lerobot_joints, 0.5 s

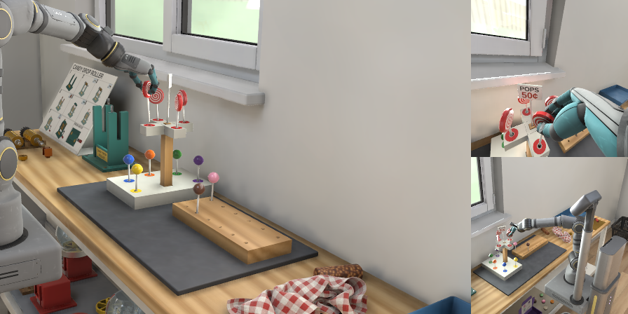R joints -44 -4 -10 105 -49 50 119, 497 173 314, 47 36 -80, 63 -77 3, 9, tips 13 26 104, 18 47 105, 3 48 105. Torso joints 456. Base. Camera -175 -1154 546, 56 78 -26, 82 -57 5
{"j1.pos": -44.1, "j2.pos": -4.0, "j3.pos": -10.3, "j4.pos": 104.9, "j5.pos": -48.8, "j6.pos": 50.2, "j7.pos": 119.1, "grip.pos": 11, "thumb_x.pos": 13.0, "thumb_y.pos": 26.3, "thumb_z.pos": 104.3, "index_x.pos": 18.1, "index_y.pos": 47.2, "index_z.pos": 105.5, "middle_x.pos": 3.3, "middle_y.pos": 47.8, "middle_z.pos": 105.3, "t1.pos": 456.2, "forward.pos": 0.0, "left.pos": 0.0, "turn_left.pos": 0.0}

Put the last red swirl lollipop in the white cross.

{"j1.pos": -43.4, "j2.pos": -3.4, "j3.pos": -10.8, "j4.pos": 107.5, "j5.pos": -49.0, "j6.pos": 47.1, "j7.pos": 120.9, "grip.pos": 0, "thumb_x.pos": 13.1, "thumb_y.pos": 29.2, "thumb_z.pos": 103.6, "index_x.pos": 17.9, "index_y.pos": 45.5, "index_z.pos": 104.9, "middle_x.pos": 3.4, "middle_y.pos": 46.8, "middle_z.pos": 104.8, "t1.pos": 456.2, "forward.pos": 0.1, "left.pos": 0.0, "turn_left.pos": 0.0}
